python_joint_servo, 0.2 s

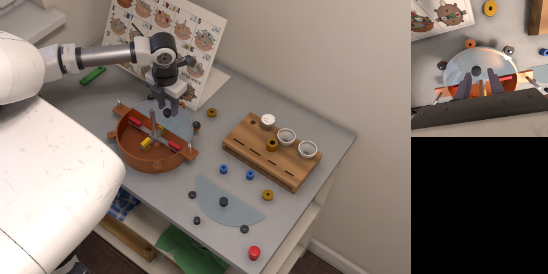R joints -73 89 90 118 90 91 136, 659 107 931, 0 0 -100, -1 -100 0, 36. Torso joints 673. Base. Camera 10 -496 1949, 49 36 -80, 59 -80 1
arm.servo_j([-1.279, 1.560, 1.563, 2.058, 1.578, 1.582, 2.375])
arm.gripper.move(0.036)
torso.move(0.673)
base.move(0.000, 0.000, 0.000)

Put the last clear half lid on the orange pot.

arm.servo_j([-1.197, 1.571, 1.534, 2.105, 1.554, 1.601, 2.246])
arm.gripper.move(0.039)
